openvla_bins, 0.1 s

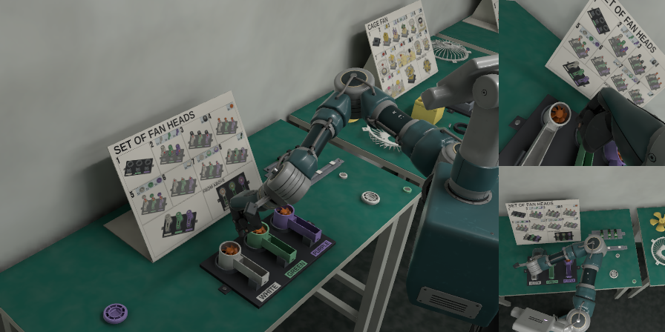R -17 158 1424, -7 82 57, -75 -42 51, 0, tips 21 44 80, 17 48 124, 6 44 74, -10 40 66, -22 39 60. Base. Camera 1035, 7 -82 -57

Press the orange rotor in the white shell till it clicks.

123 134 124 128 128 128 0 128 128 128 128 128 128 128 128 128 128 128 128 128 128 128 128 128 128
